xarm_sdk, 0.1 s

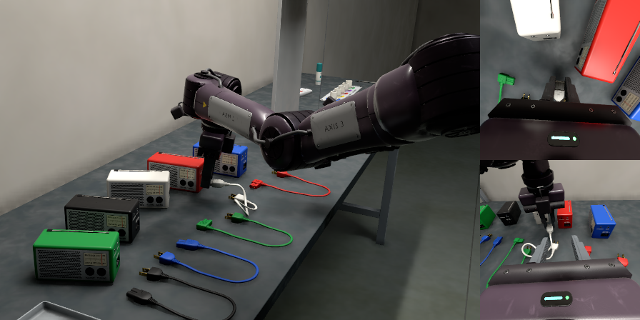R 621 233 911, 44 83 -34, 88 -47 0, 46. L 655 381 851, 5 12 -99, 92 -38 0, 18. Camera -464 658 1319, 90 -28 -34, -28 -96 5
right.set_servo_cartesian([621.1, 232.8, 910.7, 179.8, -69.8, 62.0])
right.set_gripper_position(355)
left.set_servo_cartesian([655.5, 381.5, 851.4, -180.0, -7.6, 67.4])
left.set_gripper_position(139)

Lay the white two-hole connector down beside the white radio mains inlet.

right.set_servo_cartesian([614.9, 221.9, 926.6, 179.9, -70.0, 62.2])
left.set_servo_cartesian([652.9, 414.7, 837.7, -180.0, -8.0, 69.9])
left.set_gripper_position(0)
